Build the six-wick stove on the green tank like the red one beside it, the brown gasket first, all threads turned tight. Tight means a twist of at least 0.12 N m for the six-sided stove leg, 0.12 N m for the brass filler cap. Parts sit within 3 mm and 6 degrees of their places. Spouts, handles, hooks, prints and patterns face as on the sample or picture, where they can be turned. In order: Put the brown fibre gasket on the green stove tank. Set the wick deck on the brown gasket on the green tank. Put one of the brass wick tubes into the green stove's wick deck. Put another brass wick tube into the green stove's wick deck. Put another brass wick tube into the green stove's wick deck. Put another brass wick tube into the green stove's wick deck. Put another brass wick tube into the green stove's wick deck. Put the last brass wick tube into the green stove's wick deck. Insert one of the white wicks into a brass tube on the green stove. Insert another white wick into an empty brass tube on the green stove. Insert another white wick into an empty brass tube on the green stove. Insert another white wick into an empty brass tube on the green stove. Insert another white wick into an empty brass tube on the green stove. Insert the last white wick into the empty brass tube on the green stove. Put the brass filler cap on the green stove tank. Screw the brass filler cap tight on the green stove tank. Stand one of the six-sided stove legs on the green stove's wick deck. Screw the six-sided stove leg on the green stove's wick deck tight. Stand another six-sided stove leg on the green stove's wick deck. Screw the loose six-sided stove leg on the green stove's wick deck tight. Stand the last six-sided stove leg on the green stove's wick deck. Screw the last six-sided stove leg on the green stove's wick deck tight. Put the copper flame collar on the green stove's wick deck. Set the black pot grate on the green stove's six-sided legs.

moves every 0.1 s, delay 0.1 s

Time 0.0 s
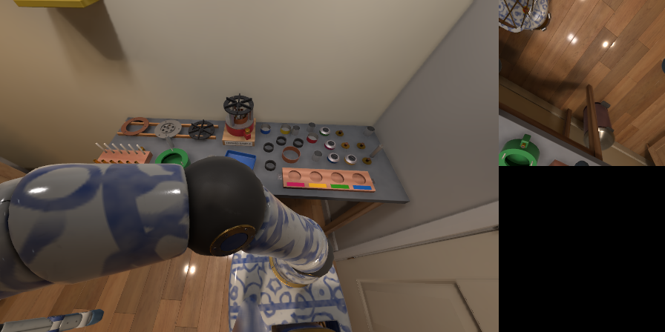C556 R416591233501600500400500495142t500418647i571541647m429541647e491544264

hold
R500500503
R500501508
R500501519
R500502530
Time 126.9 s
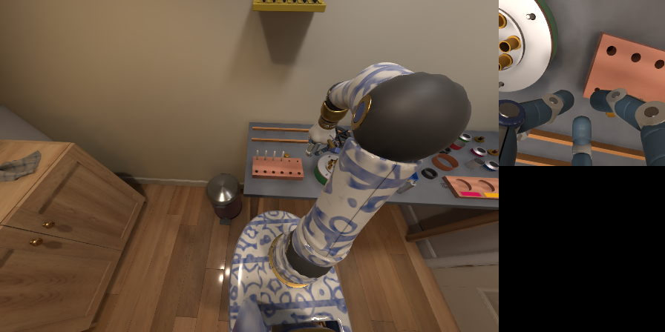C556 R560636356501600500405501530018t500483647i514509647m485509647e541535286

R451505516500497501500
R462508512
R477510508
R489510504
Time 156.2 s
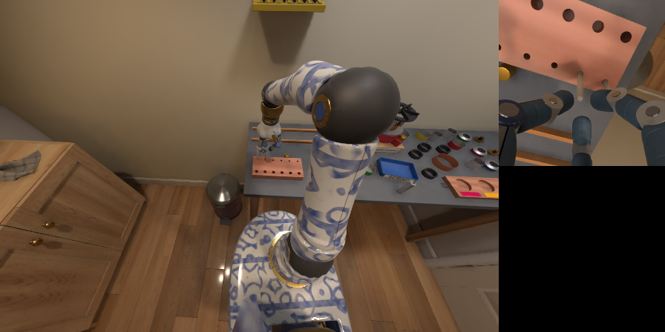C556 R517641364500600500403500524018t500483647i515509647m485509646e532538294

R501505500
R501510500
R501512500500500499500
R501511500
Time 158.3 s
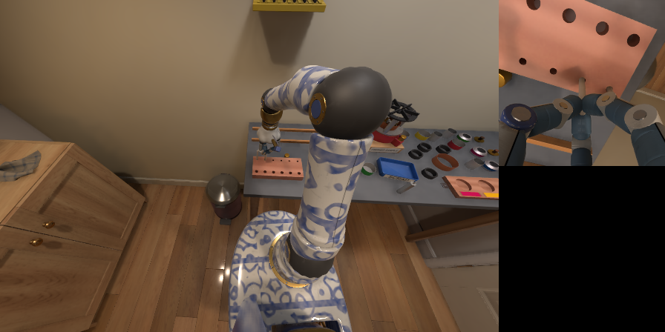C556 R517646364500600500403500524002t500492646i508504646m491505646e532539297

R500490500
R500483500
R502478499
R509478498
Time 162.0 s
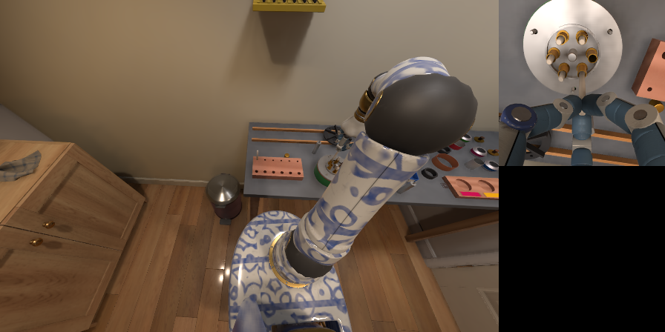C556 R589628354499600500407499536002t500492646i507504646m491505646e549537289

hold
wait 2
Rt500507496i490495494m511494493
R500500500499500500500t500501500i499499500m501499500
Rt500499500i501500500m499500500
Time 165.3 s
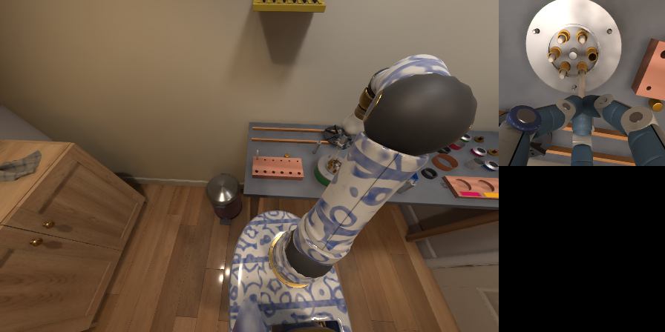C556 R589627355500600500407501536000t500494647i505504647m495503646e549537289

R500515500
R500516500
R500516500
R500516500
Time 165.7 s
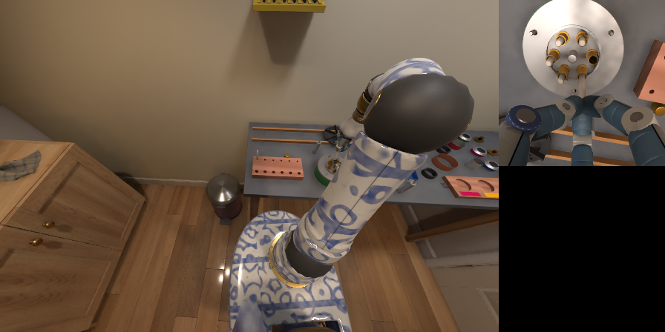C556 R589631355500600500407501536000t500494646i505504646m495503646e549537290

R500515500
R500515500
R500515500
R500516500
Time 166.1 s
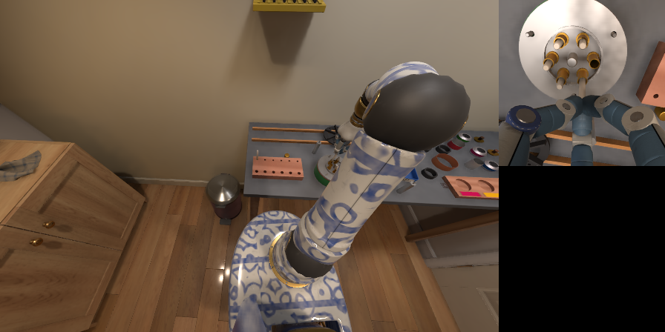C556 R589635355501600500407501536000t500494646i506504646m495503646e550538291

R500516500
R500516500
R499515500
R499515500
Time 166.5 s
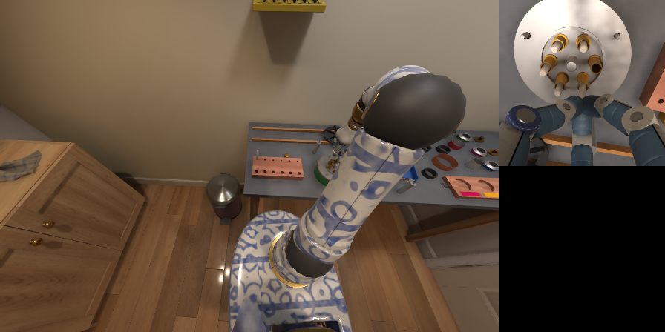C556 R589639355501600500407501536000t500494646i506504646m495503646e551539293

R500515500
R500514500
R500513500
R499512500
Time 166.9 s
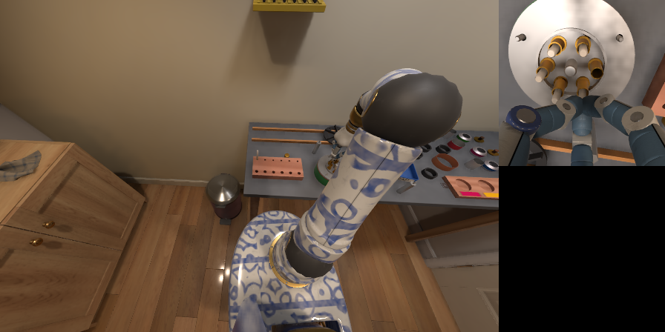C556 R589642355500600500407501536000t500494646i505504646m495503646e551539294

R499512500
R500511500
R500510500
hold
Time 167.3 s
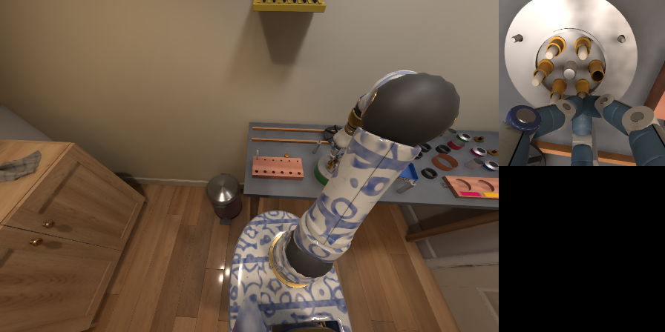C556 R589644355501600500407501536000t500494646i505504646m495503646e552540295

hold
R500506500
R500503499t500504498i494496497m506496497
R500501500t500501499i498499499m502499499
R499500500t500499500i500500499m500500499
R499498500t500499500i501500500m499501500
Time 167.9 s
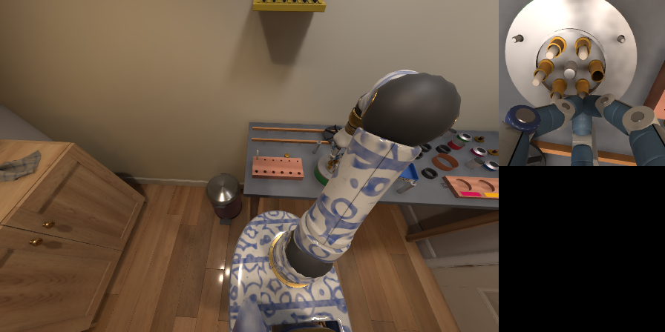C556 R589644355500600499407501536000t500494646i506504647m494503647e552540295

R499496500t500498500i502501500m498501500
R496490500t500495500i504502500m496502500
R490486501t500498500i502501500m498501500
R477487503t500493500i506503500m494503500
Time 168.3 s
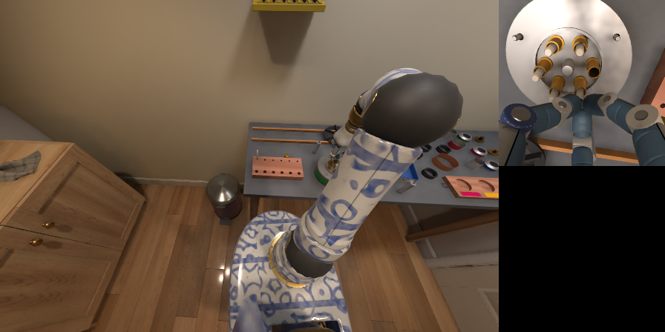C556 R587641355500600499407501536004t500490646i509505646m492505646e551539293

R464490505t500493500i506503500m494503500
R452493506t500494500
R445495507
R440498507
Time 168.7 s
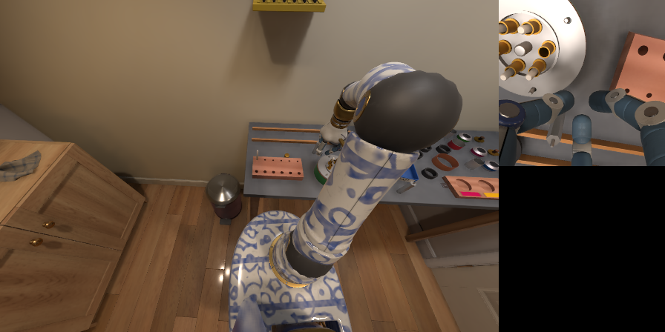C556 R571637357501600499407501536017t500483647i514508646m486508646e545537290

R439499507
R439499507500500501500
R439499508
R439500508
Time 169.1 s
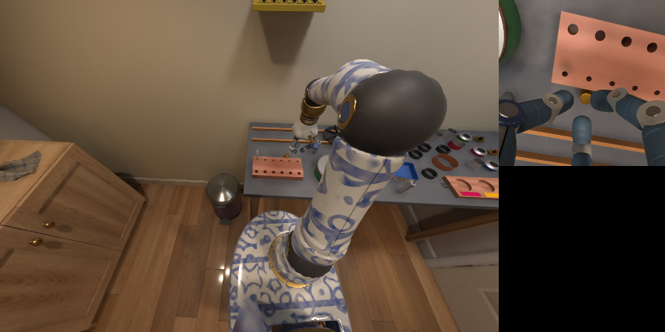C556 R546636360501600499407501536018t500483647i515509646m486508646e539536288

R439500508
R442501507
R446503506
R455506506
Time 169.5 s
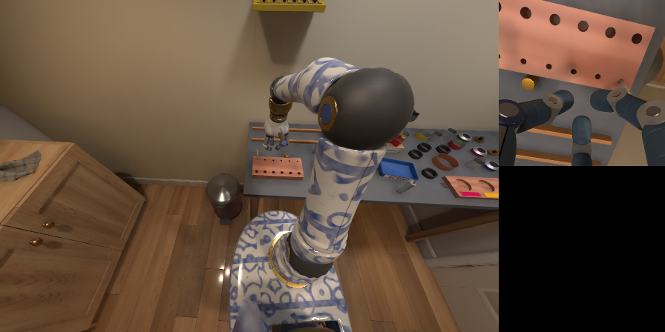C556 R520637363501600499407501536018t500483647i515509646m486508646e533536291

R465508504
R479509503
R490509501
hold
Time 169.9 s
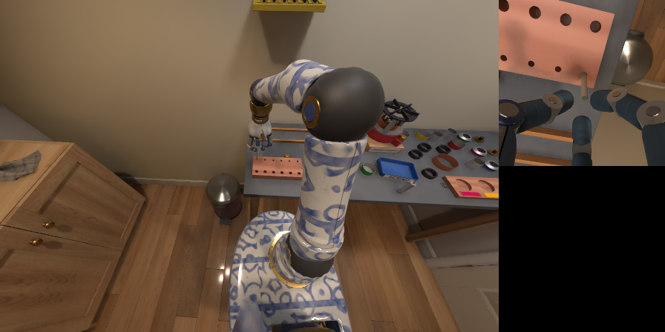C556 R508640364501600499407501536018t500483647i515509646m486508646e529539295

hold
hold
hold
R501506501
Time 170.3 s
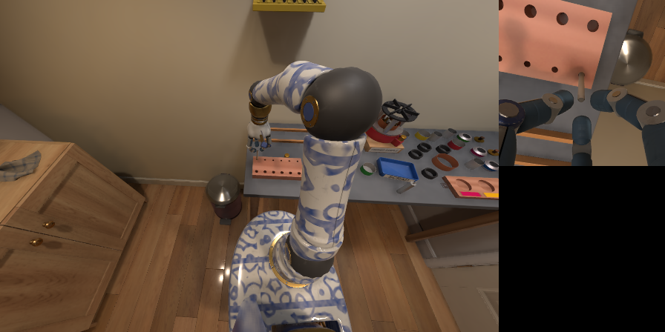C556 R507641364500600499407501536018t500483647i515509646m486508646e529539296

R501511501501500500500
R501513501
R500511500
R500507500
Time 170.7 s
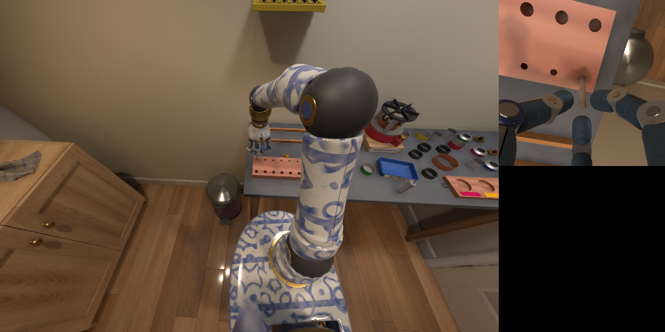C556 R508645365500600500407500536018t500483647i515509646m486508646e529540298

hold
hold
Rt500503500i498499500m502499500
Rt500505500i496498500m504498500
Rt500505500
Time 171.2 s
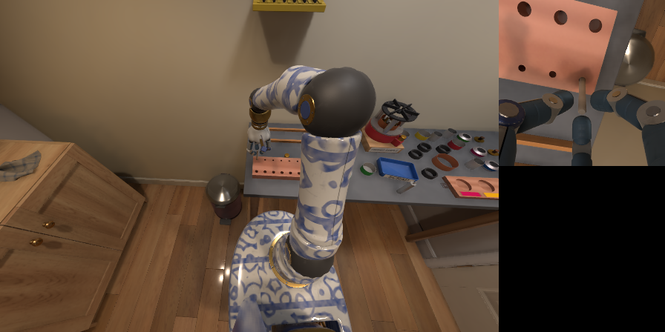C556 R507646365500600500407500536017t500483647i515509646m486508646e528540298

Rt500505500i496497500m504498500
Rt500505500i496497500m504498500
Rt500505500i496497500m504498500
Rt500505500i496497500m504497500
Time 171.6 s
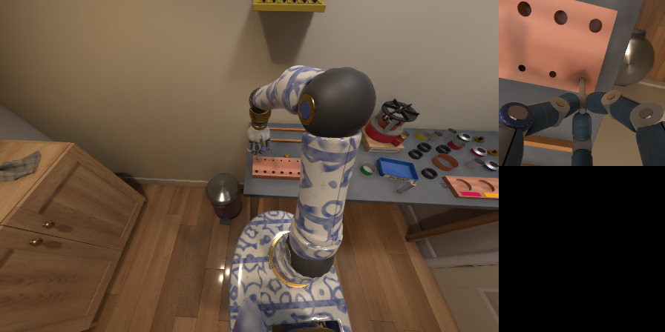C556 R507646365500600500407500536007t500490647i510506647m490506647e528540298

Rt500503498i495497497m504497497
Rt500508494i488493492m511493492
Rt500514491i482490487m518490487
Rt500515491i482490487m518490487
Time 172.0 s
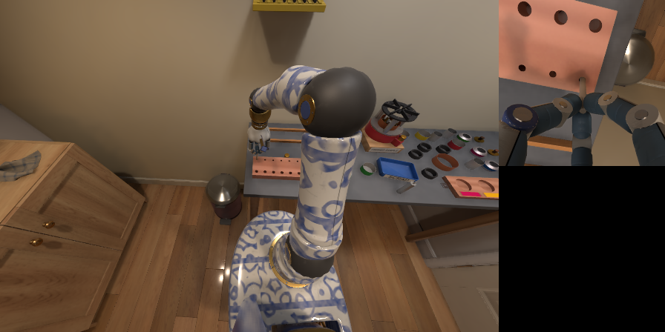C556 R507646365500600500407500536003t500491647i509505647m491505646e528540298

Rt500514492m518491488
hold
hold
R500495500
R500489500
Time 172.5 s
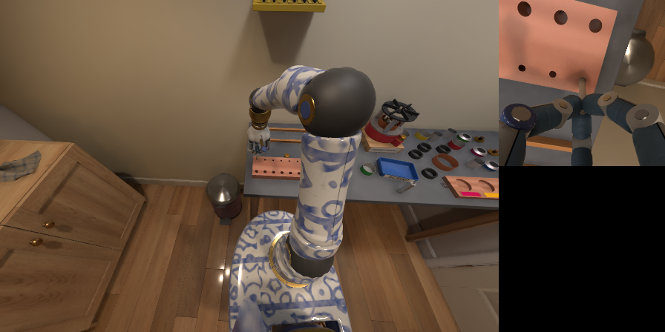C556 R507646365500600500407500536002t500492646i508504646m492505646e528540298

R501481499
R502477499
R511477497
R523480495
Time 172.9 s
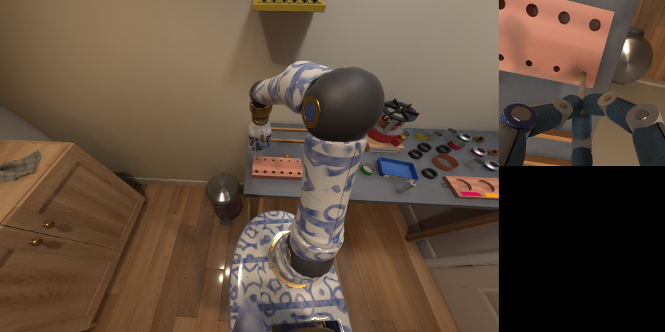C556 R508639364500600500407500536002t500492646i508504646m492505646e529538295

R539483492
R551485490
R558487488
R560488487
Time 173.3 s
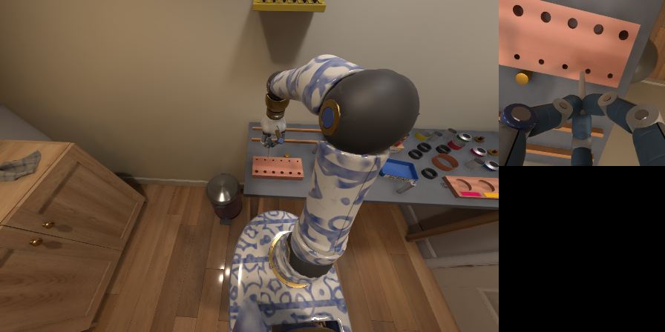C556 R523632362500600501407500536002t500492646i508504646m492505646e533535287

R562489486
R563489487
R563489487
R562490487
